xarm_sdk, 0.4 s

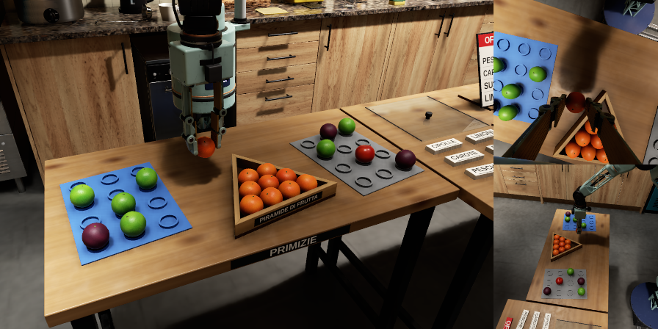R 780 -403 125, 0 -1 -100, -1 100 -1, 51. Base. Camera 1545 -789 591, -70 47 -53, 55 84 2
arm.set_servo_cartesian([780.3, -403.1, 125.1, -179.3, 0.0, -179.5])
arm.set_gripper_position(247)
base.move(0.0, 0.0, 0.0)

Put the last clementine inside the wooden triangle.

arm.set_servo_cartesian([821.1, -317.2, 100.4, -179.7, 0.1, -180.0])
arm.set_gripper_position(237)
base.move(0.1, 0.2, 0.0)
